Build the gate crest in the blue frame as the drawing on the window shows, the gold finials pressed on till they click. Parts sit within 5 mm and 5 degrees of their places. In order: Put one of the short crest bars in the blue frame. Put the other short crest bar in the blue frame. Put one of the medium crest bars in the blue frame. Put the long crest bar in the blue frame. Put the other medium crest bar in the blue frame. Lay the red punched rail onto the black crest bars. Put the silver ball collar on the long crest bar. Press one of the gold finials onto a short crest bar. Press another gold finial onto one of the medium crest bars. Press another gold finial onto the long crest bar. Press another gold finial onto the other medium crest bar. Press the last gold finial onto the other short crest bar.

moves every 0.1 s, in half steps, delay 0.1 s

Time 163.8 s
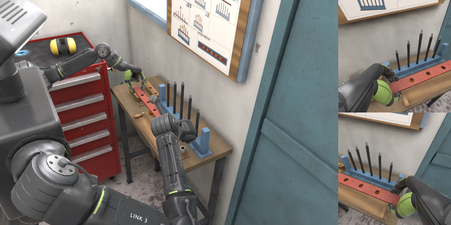C538 R512666432478589539588500548024t515526624i523566625m506566625r491541557l479540552e513651332 L469664509523589461413501451024t515474624i524435625m506435625r490459557l478459552e370648492

R519400509e526448541 L517396510
R528404514500502500500r500502499l500501500e524444542 L526402515r499499499
R542420524 L540418522
R555442529499500498500 L554440530
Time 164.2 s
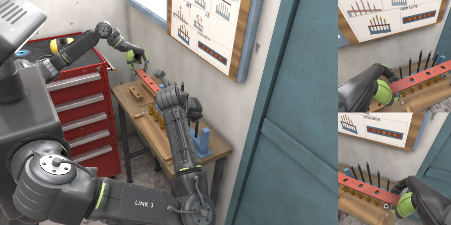C538 R519643437478589539588501547024t515526624i523566625m506566625r490543556l478542551e518640340 L475641513523589460413501451024t515474625i524435625m506435625r490457556l478459551e382640498

R566464533 L565462536
R571482535 L569480536
R568492534 L566490533
R560496529 L558494530
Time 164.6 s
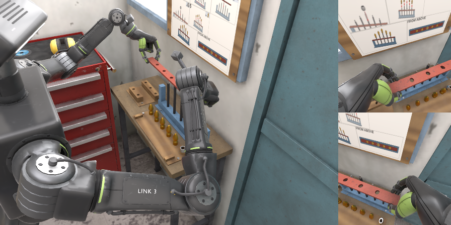C538 R532639444478590539588501548024t515526624i523566625m506566625r490543556l478542551e519634347 L489637520522589460413500452024t515474625i524435625m506436625r490457556l478458551e401636500

R540502518 L539498521
R518508508 L516504508
R506510500 L503508501
R500512496 L499510498
